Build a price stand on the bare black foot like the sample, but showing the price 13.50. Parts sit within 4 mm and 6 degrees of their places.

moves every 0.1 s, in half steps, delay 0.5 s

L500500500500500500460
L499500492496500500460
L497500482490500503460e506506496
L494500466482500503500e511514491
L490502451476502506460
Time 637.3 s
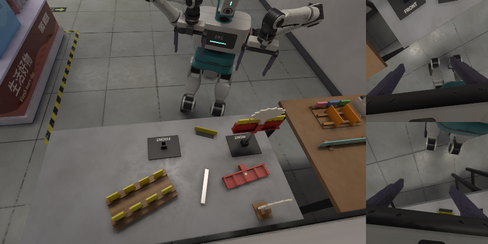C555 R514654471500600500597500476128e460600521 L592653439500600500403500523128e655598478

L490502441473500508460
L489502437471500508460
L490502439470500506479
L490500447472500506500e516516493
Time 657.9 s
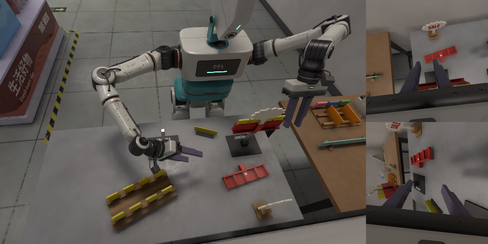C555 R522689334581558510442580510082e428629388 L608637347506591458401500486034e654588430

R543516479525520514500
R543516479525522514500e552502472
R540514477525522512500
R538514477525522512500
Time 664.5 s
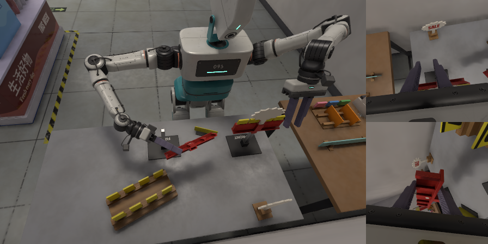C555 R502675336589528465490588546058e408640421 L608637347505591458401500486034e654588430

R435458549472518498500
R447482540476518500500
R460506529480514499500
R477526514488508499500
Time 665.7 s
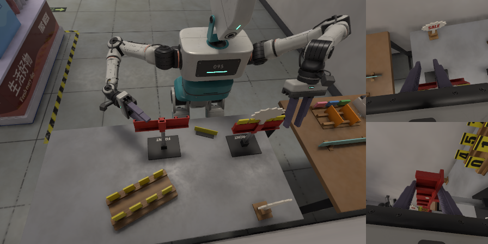C555 R471663359574500433500600500058e417654479 L608637347506591458401500486034e654588430

R502514500
R500508500502498500500
hold
R500500500500500500500
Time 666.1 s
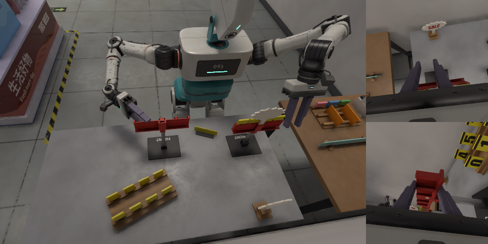C555 R471664359574500433501600501058e417654479 L608637347506591458401500486034e654588430

hold
R500500500
R500510500e504514500
R500522500
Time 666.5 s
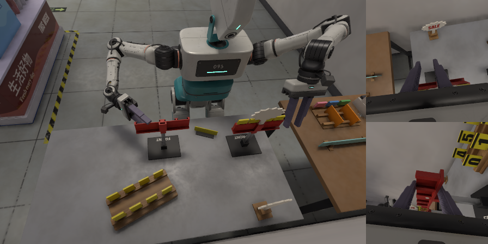C555 R472666359575500434501600502058e417655478 L608637347506591458401500486034e654588430

R500524500
R500520500500500500518
R500512500
hold
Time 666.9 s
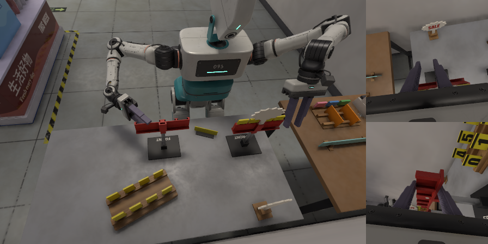C555 R472667359575500433501600501058e417655478 L608637347506591458401500486034e654588430

hold
R498500500
hold
hold
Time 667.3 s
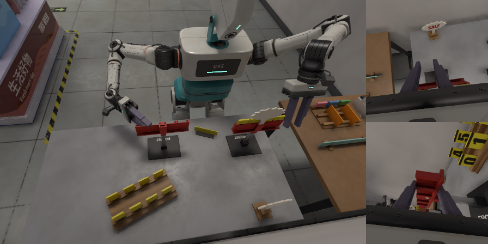C555 R472672359575500433501600501058e417658478 L608637347506591458401500486034e654588430

hold
hold
R485500513
R468500528
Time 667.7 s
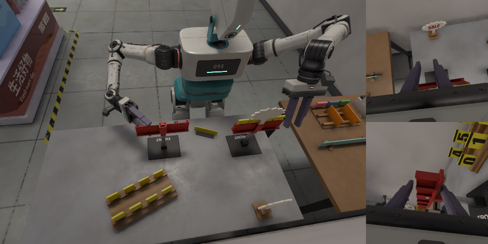C555 R472672359575500433501600501076e417658478 L608637347506591458401500486034e654588430

R457500541
R449500544502500500460
R440490530506494506460
R437480511513488511460
R443474486521488517500
R453474463524492520471e462448447
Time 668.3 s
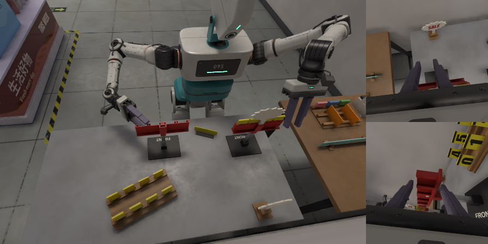C555 R468672362574500433501600501076e419657481 L608637347506591458401500486034e654588430

R468484448524494522500
R478496439524498524500
R485504433524500524500
R493512430524502524500
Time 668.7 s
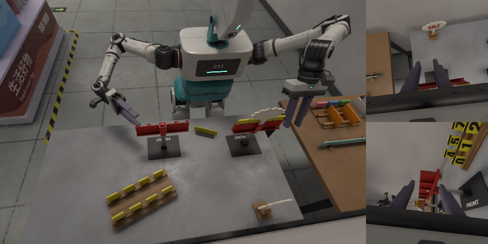C555 R455670369577507436497600507057e419650483 L608637347506591458401500486034e654588430

R501516428522506526500
R505516427522508526500
R509518429520510527500
R511520429518514527500
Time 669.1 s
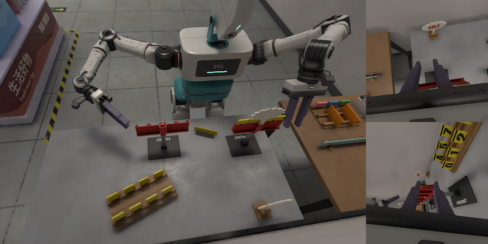C555 R447666358577532444479595525036e411639469 L608637347506591458401500486034e654588430

R513520433516516527500
R514520439514516527500
R514522445512518527500
R514524449510520527500
